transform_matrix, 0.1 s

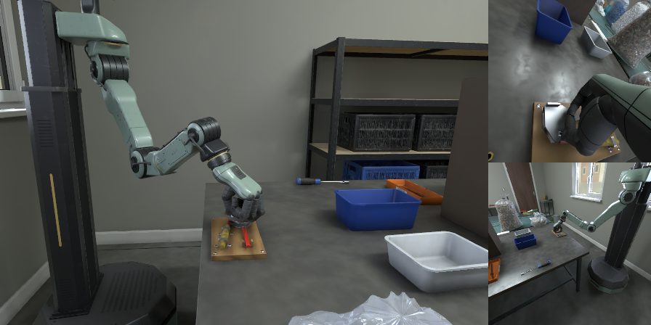R 482 -530 30, -5 9 -99, 76 -64 -10, 0, tips 22 45 127, 24 67 131, 8 53 80, -13 49 72. Base. Camera 316 -1266 361, 22 95 -22, 97 -22 1
matrix: 0.646 0.762 -0.050 0.482 0.763 -0.641 0.088 -0.530 0.035 -0.095 -0.995 0.030; gripper: 0.000; thumb: 0.022 0.045 0.127; index: 0.024 0.067 0.131; middle: 0.008 0.053 0.080; ring: -0.013 0.049 0.072
base: 0.000 0.000 0.000

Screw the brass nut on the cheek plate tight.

matrix: 0.868 0.491 -0.068 0.481 0.495 -0.865 0.083 -0.530 -0.018 -0.105 -0.994 0.029; thumb: 0.023 0.049 0.126; index: 0.026 0.061 0.127; middle: 0.008 0.053 0.077; ring: -0.013 0.050 0.069
